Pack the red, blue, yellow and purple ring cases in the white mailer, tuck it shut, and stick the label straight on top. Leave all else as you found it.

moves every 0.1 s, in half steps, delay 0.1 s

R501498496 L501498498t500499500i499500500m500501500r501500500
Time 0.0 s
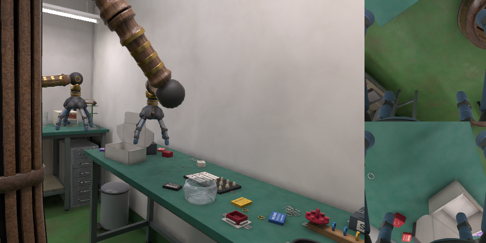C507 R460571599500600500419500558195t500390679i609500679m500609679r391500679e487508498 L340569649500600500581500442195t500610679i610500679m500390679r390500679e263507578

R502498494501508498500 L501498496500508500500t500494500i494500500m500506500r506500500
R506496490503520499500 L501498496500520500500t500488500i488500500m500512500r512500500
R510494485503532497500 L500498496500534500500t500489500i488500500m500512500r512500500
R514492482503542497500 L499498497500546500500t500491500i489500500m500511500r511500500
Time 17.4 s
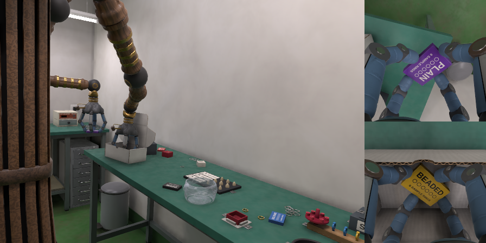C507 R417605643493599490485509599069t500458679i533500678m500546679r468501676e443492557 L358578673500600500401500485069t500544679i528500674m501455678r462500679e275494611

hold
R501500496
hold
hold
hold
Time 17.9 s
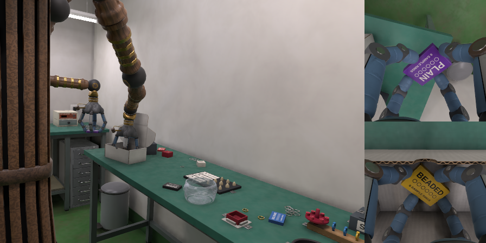C507 R417607643493599490485509599069t500458679i533500678m500546679r468501676e442492557 L358578673500600500401500485069t500544679i528500674m501455678r462500679e275494611

hold
R498496495 Lt501490496i498501499m497512497
hold
hold
hold
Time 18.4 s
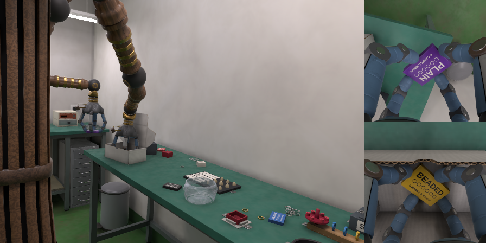C507 R417607643493599490485508599069t500458679i533500678m500546679r468501676e443492557 L358578673500600500401500485069t500543678i528500674m500454679r462500679e275494611

R500498496t500506498i498500499m500491497r502500499
R500500496t500499500i499500500m500499500r501500500 Lt501491497m498514496r507501498
Ri501500500m500501500r499500500
Rt500498500i502500500m500501500r498500500
Rt500498500i503500500m500502500r498500500
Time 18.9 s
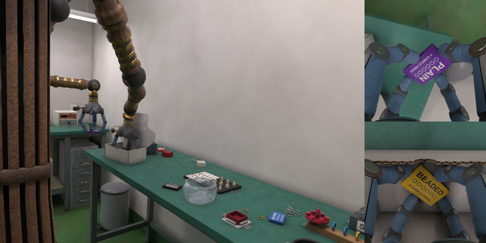C507 R417607643493599490485508599073t500456679i534500678m500549680r466501677e442492557 L358578673500600500401500485069t500543679i528501674m500454679r462500679e275494611

R500494496t500497500i503500500m500502500r497500500
R500482496t500495499i510500500m500504499r491500501 Lt501491497i499499500m498513496
R500466496501500498500i510500500m500501499r490500501
R500448494504500495500t500499500i508500501m500498500r491500502e544504487
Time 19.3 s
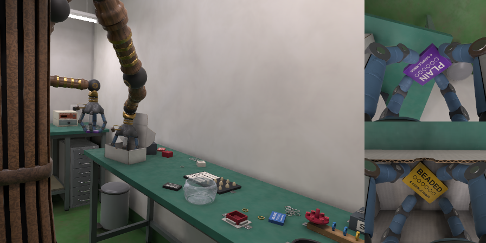C507 R417603643493599491485508599080t500451679i542500678m500551679r459501677e446493555 L358578673500600500401500485069t500543679i528500674m500454679r462500679e275494611

R499438493509500495500t500501500m500496500e553506480
R499440493511500494500t500502500i502500501
R499448493512500492500
R499470493507500494500
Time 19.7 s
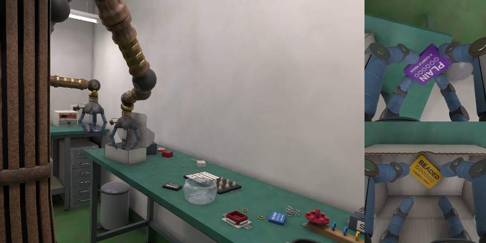C507 R417591642499600499486501599075t500453679i546500679m500548679r454501679e457496549 L358578673500600500401500485069t500543679i528500674m500454679r462500679e275494611

R498490495
R498498499
hold
hold
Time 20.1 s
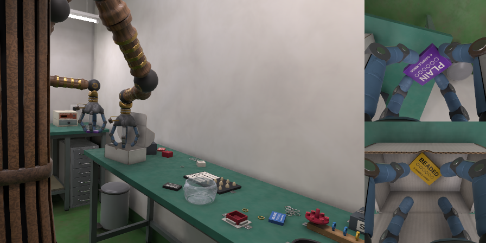C507 R416590642500600500486500599075t500453679i546500679m500548679r454501679e457496549 L358578673500600500401500485069t500543679i528500674m500454679r462500679e275494611

hold
R503484482t500494500i506500500m500505500r493499500 L512498487
R507472466t500491500i510500500m500509500r490499500 L527500476
R526466446500502500500m500508500 L548502461
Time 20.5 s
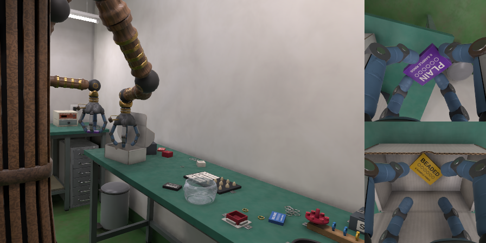C507 R417587639500600500486500599084t500448679i551500679m500552679r449500679e461498545 L361578671500600500401500485069t500543679i527500674m500454679r462500679e276495610

R548470429500504500500r495500500e558528437 L566504449
R571482419500508500500e562530421 L583506438
R585494416498510499500e556532415 L592506436500502500500
R589500417498510499500e547530413 L595506439t501491497i499499500m499514496
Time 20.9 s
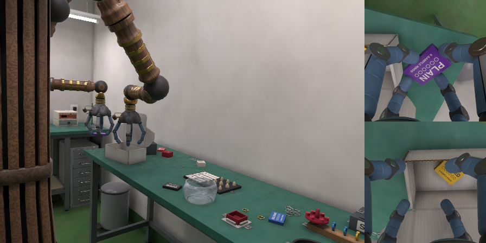C507 R431582623500600501491499600092t500444679i556500679m500556679r444500679e474505527 L378579658500600500401500486069t500543679i527500674m500454679r462500679e285502611

R586502420498508499500 L594506443
R586500420496508499500 L595506450
R586500420496508499500e530518415 L597508452
R588500421497510501500e530512415 L592510459
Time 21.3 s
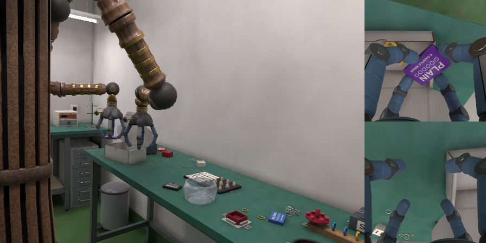C507 R450582606500600501497499600093t500444679i556500679m500556679r444500679e481511505 L399581647500600500401500486069t500543679i528500674m500454679r462500679e301511613

R588500421498510499500e547494420 L584510467
R591500418498508499500e556482423 L568508475
R592500416496508499500e545484419 L548506483
R590500415496510500500e531490418 L525502491
